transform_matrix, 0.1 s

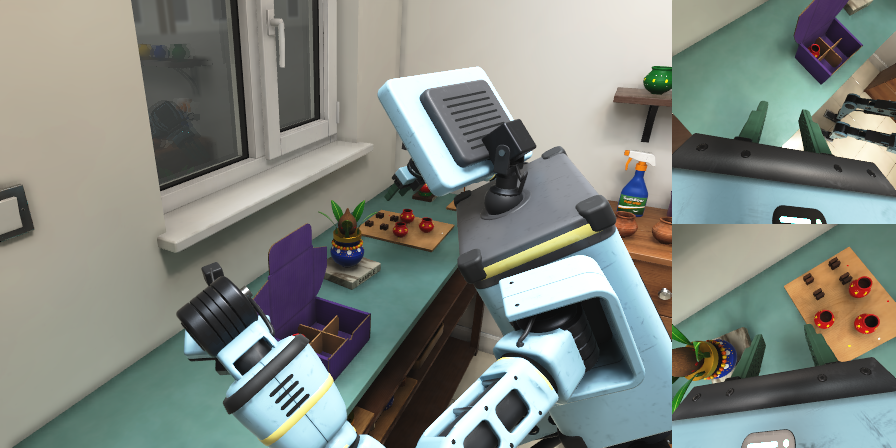R 380 -561 209, 49 -37 -79, -61 -79 -1, 56. L 550 340 263, 19 -62 -76, -96 -29 -1, 44. Base. Camera 282 919 752, 18 -90 -40, -98 -19 0
right matrix: 0.624 -0.608 0.491 0.380 -0.485 -0.794 -0.367 -0.561 0.613 -0.009 -0.790 0.209; gripper: 0.056
left matrix: 0.220 -0.956 0.194 0.550 -0.729 -0.293 -0.618 0.340 0.648 -0.005 -0.762 0.263; gripper: 0.044
base: 0.000 0.000 0.000

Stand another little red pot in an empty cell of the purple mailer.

right matrix: 0.606 -0.635 0.480 0.367 -0.504 -0.773 -0.386 -0.603 0.616 -0.008 -0.788 0.174
left matrix: 0.221 -0.956 0.193 0.550 -0.730 -0.293 -0.618 0.340 0.647 -0.004 -0.763 0.262
